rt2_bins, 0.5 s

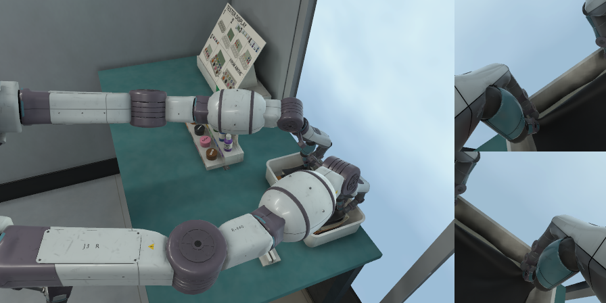R 1070 -212 86, -1 0 -100, 100 10 -1, 0, tips 22 47 152, 32 58 153, 6 58 154. L 1069 -11 89, 0 0 -100, -100 7 0, 0, tips 22 -40 153, 30 -58 153, 6 -55 152. Base. Camera 451 -679 968, 28 65 -70, 93 -36 4

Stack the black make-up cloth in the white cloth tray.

0 129 128 129 128 128 128 255 128 128 128 128 128 128 128 128 128 129 128 129 128 128 128 255 128 128 128 128 128 128 128 128 128 128 128 128
